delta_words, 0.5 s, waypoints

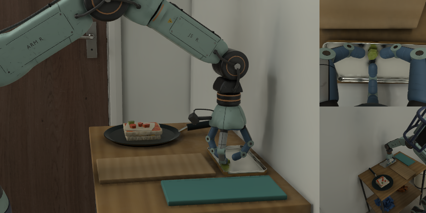R 172 446 1252, 0 100 0, 35 0 94, 30, tips 0 -24 133, 20 11 133, -19 11 133. Base. Camera 457, 0 24 97, 100 0 0

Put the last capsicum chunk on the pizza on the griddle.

R left 1 down 6 tipaway 0 close 9t500506500i496498500m504498500
